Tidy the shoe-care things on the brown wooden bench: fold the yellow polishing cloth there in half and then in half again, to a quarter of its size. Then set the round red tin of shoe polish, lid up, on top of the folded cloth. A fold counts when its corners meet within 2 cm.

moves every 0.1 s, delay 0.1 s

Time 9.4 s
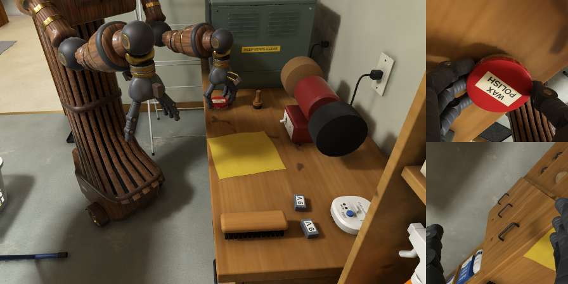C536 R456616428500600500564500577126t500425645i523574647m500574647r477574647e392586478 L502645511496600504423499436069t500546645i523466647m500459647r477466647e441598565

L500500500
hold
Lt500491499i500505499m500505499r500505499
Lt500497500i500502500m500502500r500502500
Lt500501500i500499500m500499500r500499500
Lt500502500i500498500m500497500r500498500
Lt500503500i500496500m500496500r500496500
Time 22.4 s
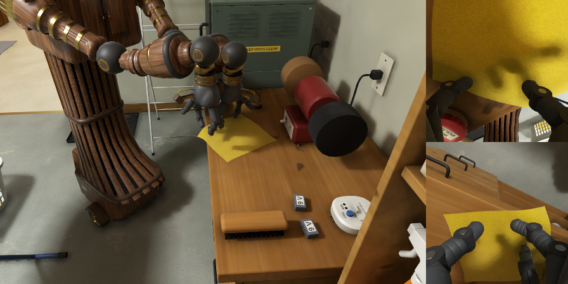C536 R492631447499600501443499582031t500475645i523601631m500524647r477601631e418591484 L510642476495600508439503421056t500539645i523399631m500465647r477397629e460598537

R503502503 L511496499500483498500t500490499m500506499
R503503503 L510496499500483498500m500504499
R504503502 L510496498499483498500t500496499m500507498r500501501
R503502502 L510497498500483498500t500491497i500501501m500516495r500505504
R503502502 L510496498500483498500t500497499i500499499m500504499r500501501
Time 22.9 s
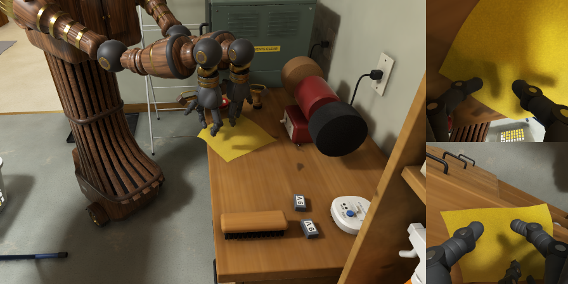C536 R494632448499600501443499582031t500475645i523601631m500524647r477601631e419590484 L516641475496600506469504405032t500527645i523399631m500477646r477397629e464593537

R503502503 L510495498500483498500t500501501i500498498m500495502r500499499
R503502503 L510496499500483498500
R504502502 L510496498500483498500i500497497
R504502502 L510497498500484498500
R503502502 L510496498499484498500
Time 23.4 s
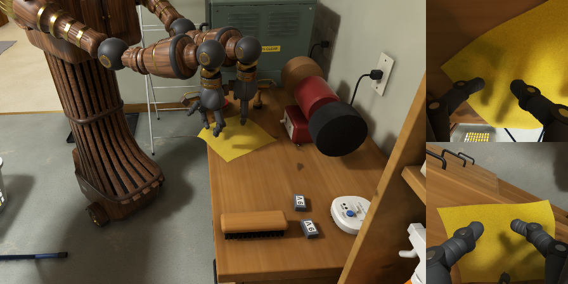C536 R496634449499600501443499582031t500475645i523601631m500524647r477601631e420588485 L522639474498600506502506400030t500525645i523400631m500477647r477398629e468587536

R502502502 L510496499499483498500
R503502502 L510496499500483498500
R504502503 L510496498500483498500
R504502503 L510496498500483498500
R503502502 L510496498500484498500
